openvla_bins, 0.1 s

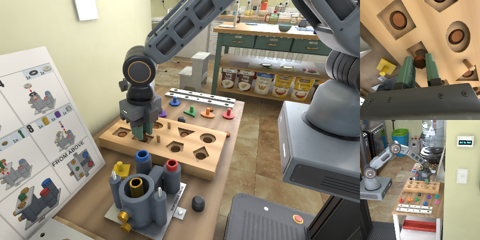R -106 30 534, -10 80 60, 66 -40 63, 22. Base. Camera 380, 2 -84 -54

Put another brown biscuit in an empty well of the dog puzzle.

127 130 130 128 128 128 57 128 128 128
